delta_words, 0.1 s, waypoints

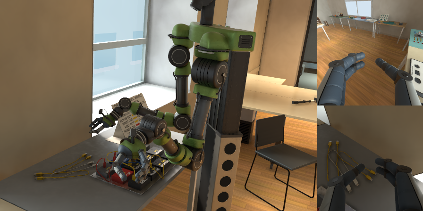R -333 722 1793, -82 56 14, -7 -33 94, 24, tips 0 -21 145, 12 20 146, -12 20 146. L -47 501 887, 6 35 -94, -100 8 -3, 24, tips 0 21 145, 12 -20 147, -12 -20 146. Base. Camera 927, 2 29 96, 100 -7 0

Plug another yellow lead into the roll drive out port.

R near 1 tipaway 0 L down 1 near 1 tipaway 0 open 1t500501500i500500500m500499501 B495489560
